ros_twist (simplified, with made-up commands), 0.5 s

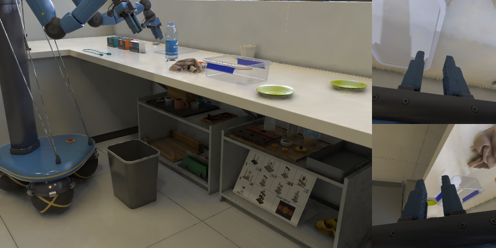R 603 -177 954, 51 -14 -85, 26 96 0, 26. L 560 565 848, 29 36 -88, -78 63 0, 32. Base. Camera 1005 -1792 1091, -11 94 -33, 99 11 0

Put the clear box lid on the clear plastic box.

right_twist: {linear: {x: 0.000, y: 0.000, z: 0.000}, angular: {x: 0.00, y: 0.00, z: 0.00}}
right_gripper: {position: 0.026}
left_twist: {linear: {x: 0.080, y: 0.100, z: -0.102}, angular: {x: 0.00, y: 0.00, z: 0.00}}
left_gripper: {position: 0.032}
cmd_vel: {linear: {x: 0.000, y: 0.000}, angular: {z: 0.000}}
